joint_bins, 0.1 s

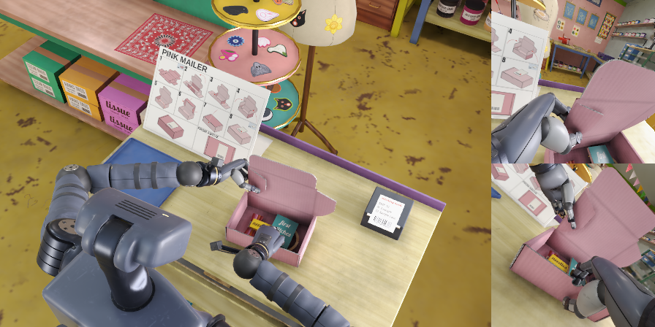R joints 51 30 -82 121 2 -84 77, 484 -28 900, 28 3 -96, 94 17 29, 28, tips 15 26 125, 23 68 126, 6 68 126, -9 40 65, -21 39 60. L joints 52 47 -66 106 32 -33 103, 603 77 982, 20 -80 -57, -97 -22 -3, 3, tips 14 -30 124, 23 -47 125, 5 -48 125, -10 -41 56, -22 -42 51. Torso joints 722. Base. Camera -199 -405 2190, 54 35 -76, 56 -83 1

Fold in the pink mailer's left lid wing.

128 128 128 128 128 128 128 98 128 126 128 128 130 128 128 130 128 127 128 128 128 128 128 128 130 128 128 129 129 127 0 128 134 130 129 126 129 128 125 130 129 128 128 128 128 128 128 128 128 128
